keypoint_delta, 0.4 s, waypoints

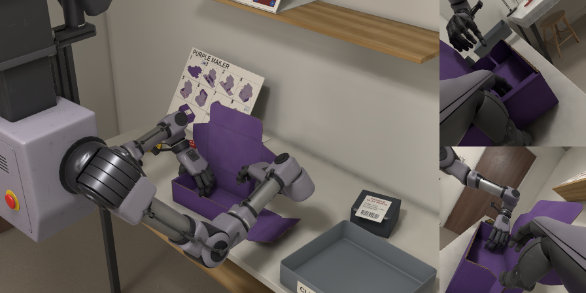R 63 996 1480, -38 84 39, -45 -53 72, 46, tips 15 16 124, 23 77 126, 5 77 125, -13 77 121, -35 78 109. L -102 1096 1629, 5 100 0, -73 4 68, 69, tips 17 -3 124, 24 -88 125, 5 -87 125, -14 -83 122, -35 -82 109. Base. Camera 1872, -1 50 87, 100 2 0

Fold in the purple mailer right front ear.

R546546473532490548529501516t500506500i499492500m500492500r500493500l502492500 L498513495500499498493501504t497499500i500502500m500499500r500500500l500500500 B500500500
